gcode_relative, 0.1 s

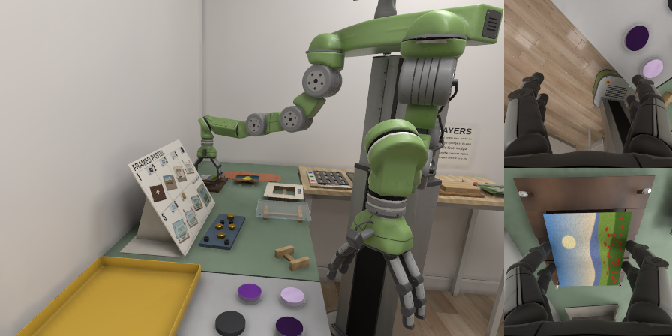R 351 -676 46, 4 10 -99, -82 57 3, 109, tips 18 -62 147, 18 63 148, -18 63 147, -18 -62 148. L 411 392 139, 0 0 -100, 17 -98 0, 126, tips 18 74 147, 18 -74 147, -18 -74 147, -18 74 147. Base. Camera 823 708 478, -44 -86 -26, -89 45 4

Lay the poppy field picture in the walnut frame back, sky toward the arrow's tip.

T1 G91 G1 X-0.2 Y0.3 Z-2.9 A0.0 B0.0 C0.0 S93.9
